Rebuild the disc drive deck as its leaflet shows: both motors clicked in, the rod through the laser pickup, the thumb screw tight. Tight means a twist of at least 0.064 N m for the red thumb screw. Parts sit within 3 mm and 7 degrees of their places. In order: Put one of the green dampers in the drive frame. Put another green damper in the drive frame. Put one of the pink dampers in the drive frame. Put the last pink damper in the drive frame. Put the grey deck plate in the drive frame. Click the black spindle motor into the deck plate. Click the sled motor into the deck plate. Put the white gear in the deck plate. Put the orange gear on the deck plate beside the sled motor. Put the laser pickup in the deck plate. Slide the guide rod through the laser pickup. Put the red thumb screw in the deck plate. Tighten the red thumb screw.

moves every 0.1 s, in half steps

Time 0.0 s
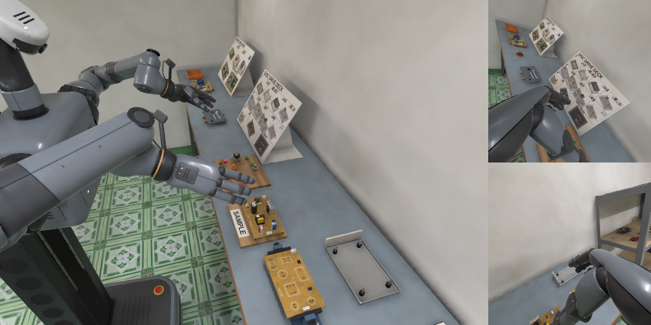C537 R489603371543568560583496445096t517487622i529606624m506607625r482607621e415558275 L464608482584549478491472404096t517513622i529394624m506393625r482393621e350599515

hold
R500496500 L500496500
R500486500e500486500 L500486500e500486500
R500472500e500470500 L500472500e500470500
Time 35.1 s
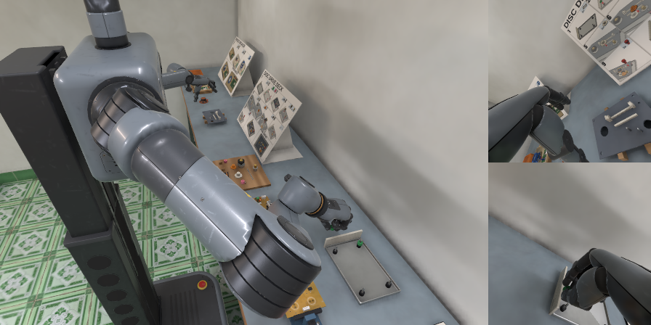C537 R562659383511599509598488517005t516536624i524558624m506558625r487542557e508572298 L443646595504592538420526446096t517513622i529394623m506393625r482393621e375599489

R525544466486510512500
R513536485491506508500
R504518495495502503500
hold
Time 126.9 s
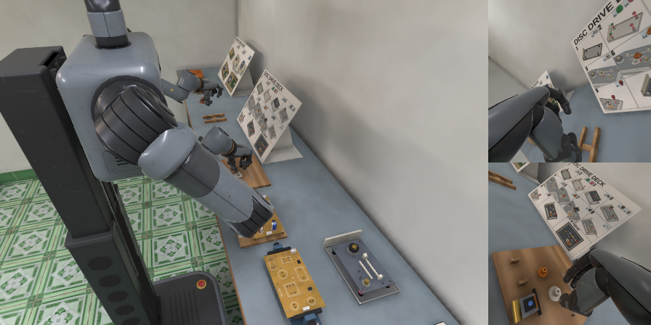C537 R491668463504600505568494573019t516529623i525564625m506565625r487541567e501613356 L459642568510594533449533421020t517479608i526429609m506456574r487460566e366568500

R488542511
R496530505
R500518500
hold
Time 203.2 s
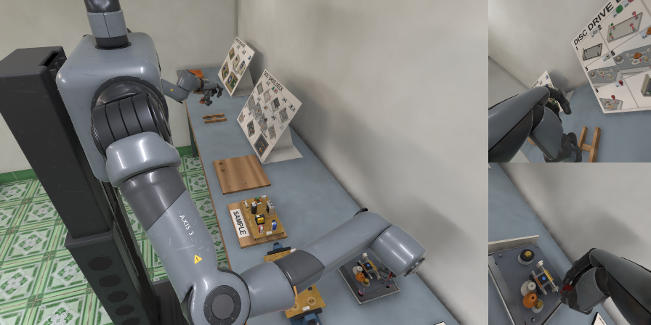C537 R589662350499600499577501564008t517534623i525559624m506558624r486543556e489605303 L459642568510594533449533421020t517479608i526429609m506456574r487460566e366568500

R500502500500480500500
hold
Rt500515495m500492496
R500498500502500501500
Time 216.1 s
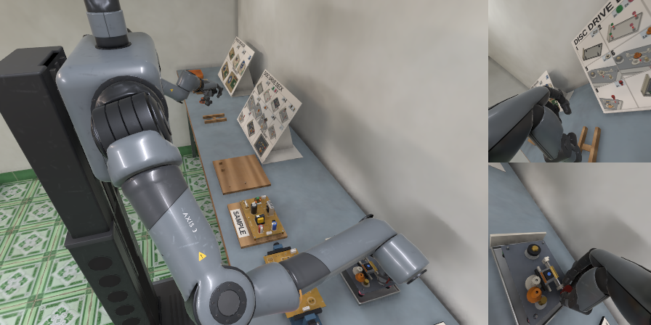C537 R588667350499600500571501570011t517531624i525559625m506559625r487540566e491604303 L459642568510594533449533421020t517479608i526429609m506456574r487460566e366568500

Ri499494500m500500499
Rt500506499i500497499m500496498
Rt501515496i500496498m500494497r500500498
Rt501516495i500495497m500493497r500500497
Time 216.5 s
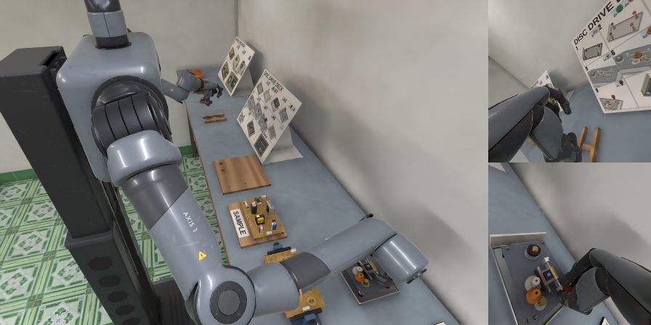C537 R588667350499600500571501570009t517531624i524556625m506558625r487540566e491604303 L459642568510594533449533421020t517479608i526429609m506456574r487460566e366568500

Rt501514496
R500500500498526499500t501514496i499493498m500492497r500500497
R502500501498568499500r500500497
R501500502500596500500t501515496
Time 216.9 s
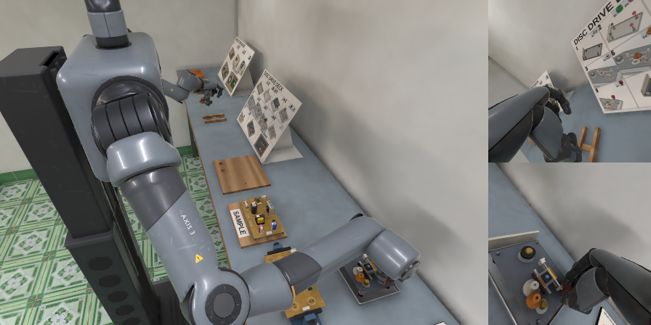C537 R588667350498600499585502552008t517533623i524556625m506558625r487540562e487607304 L459642568510594533449533421020t517479608i526429609m506456574r487460566e366568500

R499500502501608498500t502516495i499492497m500491496r500500497
R502502501501612498500t502518494i499491496m500490495
R502502501501612498500t502519494m500489495r500501497
R502502501498612499500
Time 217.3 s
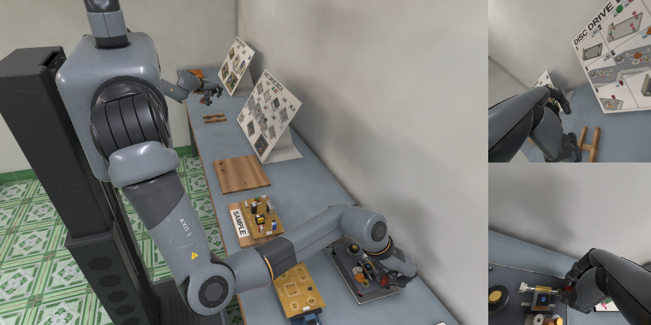C537 R589666350499600501597501475007t517533624i524556625m506558625r487541559e482619321 L459642568510594533449533421020t517479608i526429609m506456574r487460566e366568500

R502502501498614501500r500501498
R501500502498592499500t501511497i500495499m500494498r500500499
R501500504498548499500t500501500i500499500m500499500r500499501
R499500502t500499500i500501500m500501500
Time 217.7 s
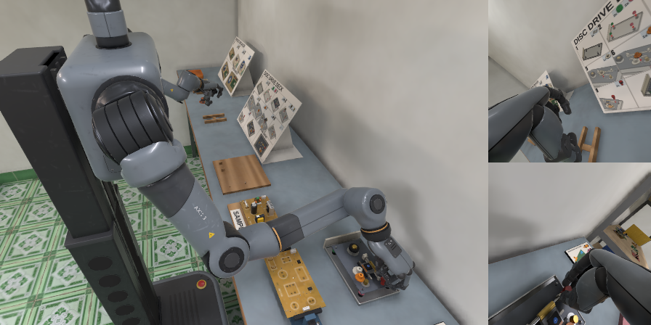C537 R589666350500600500564500423008t517532624i524557625m506559626r487541557e489621338 L459642569510594533448533421020t517479608i526429609m506456574r487460566e366568500

Rt500498500i500501500m500501500
Rt500498499i500502499m500502499
Rt500498499i500502499m500502499
Rt500495500i501508499m500507499r500500503
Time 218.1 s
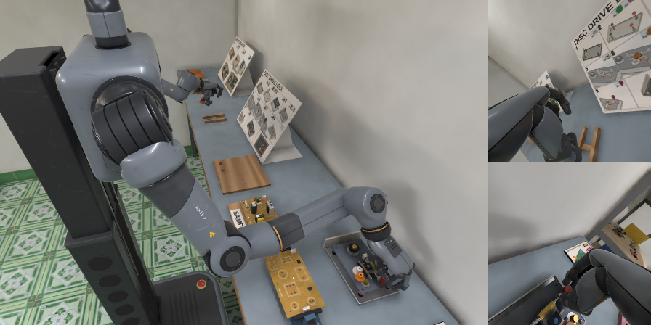C537 R589666350499600500564500423013t517530623i525559624m506561625r487541558e489621338 L459642568510594533449533421020t517479608i526429609m506456574r487460566e366568500

Rt500497500i501508500r500500505
Rt500499500i500505500m500504500r500499506
Rt500501500m500501500r500500505
R500500500500480500500m500499500
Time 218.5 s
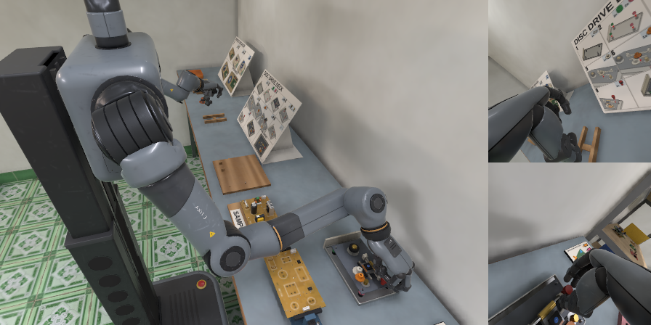C537 R589666350499600500564500423022t517528623i525566624m506567625r487540565e489621338 L459642568510594533449533421020t517479608i526429609m506456574r487460566e366568500

R500500500500438500500
R499500498500402500500r500500501e462498411
R497498497500388500500
R496498499502388501500
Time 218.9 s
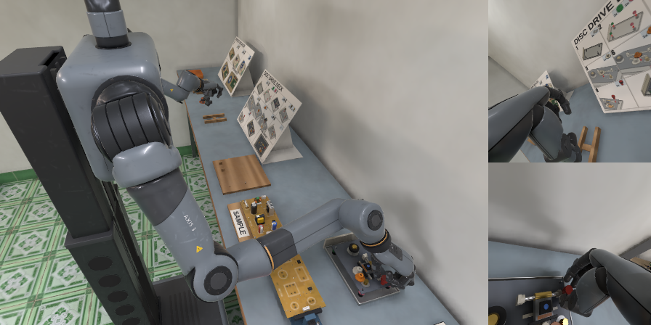C537 R589667350499600499597501474021t517528623i525566624m506566624r487540566e483620323 L459642568510594533449533421020t517479608i526429609m506456574r487460566e366568500

R498498499502388501500
R500498500502390501500
R500498500502392501500
R501496498502408499500
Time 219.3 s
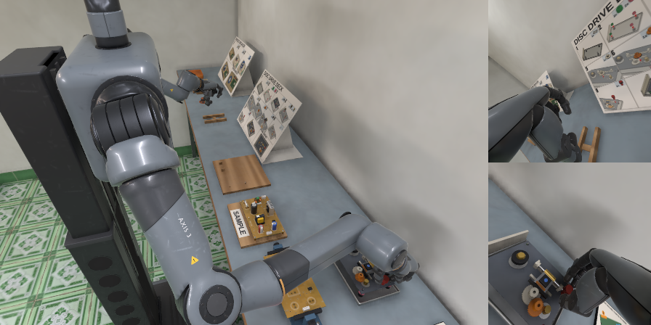C537 R588667350498600498585502552021t517528623i525566624m506566624r487540567e487608305 L459642568510594533449533421020t517479608i526429609m506456574r487460566e366568500

R501496498504448499500
hold
R500498500
hold
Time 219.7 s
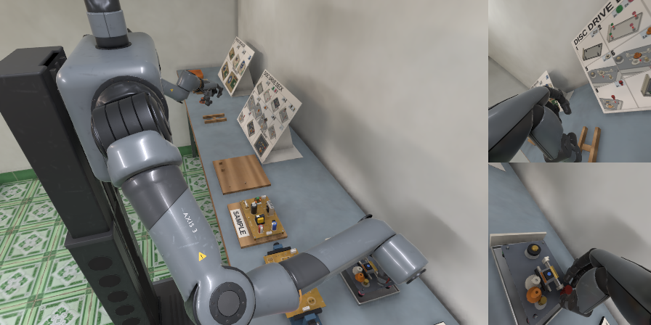C537 R588667350499600500571501570021t517528623i525566624m506566624r487540567e490604303 L459642568510594533449533421020t517479608i526429609m506456574r487460566e366568500

hold
R501500498500502500500
Rt500502500i500499500m500497500
R498500499498502499500t500504500i500496500m500495500
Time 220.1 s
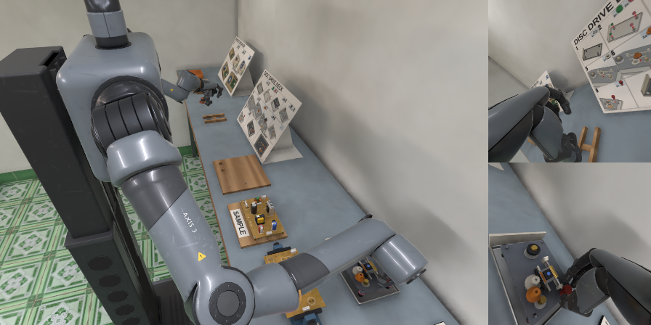C537 R588667350499600500572501569020t517528623i525566624m506565625r487540567e490604303 L459642568510594533449533421020t517479608i526429609m506456574r487460566e366568500

Rt500504500m500495500
R500500500t500504500i500496500m500495500
Rt500504500i500496500m500495500
Rt500499500i500496500m500495500
Ri500496501m500500499
